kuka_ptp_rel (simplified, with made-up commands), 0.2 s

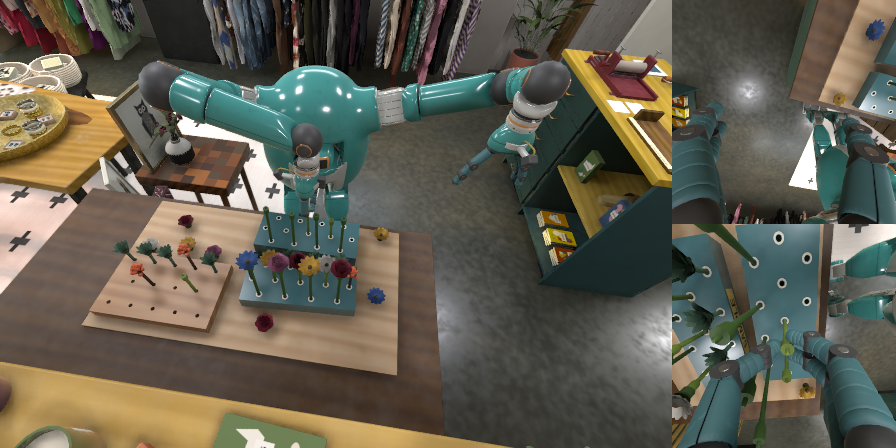R joints 145 51 -101 112 -56 73 93, 382 -39 172, -2 -2 -100, -97 23 2, 3, tips 0 -11 145, 12 10 146, -12 10 147. L joints 137 94 -84 91 -66 115 -60, 426 395 324, 0 0 -100, 0 -100 0, 126, tips 0 75 145, 12 -74 147, -12 -74 147. Torso joints 431. Base. Camera 933 -30 823, -61 8 -79, 7 100 5

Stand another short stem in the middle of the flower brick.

R: PTP_REL {A1 -0.11, A2 -0.06, A3 -0.06, A4 0.07, A5 -0.14, A6 -0.15, A7 0.08}
R: GRIP(0.0)
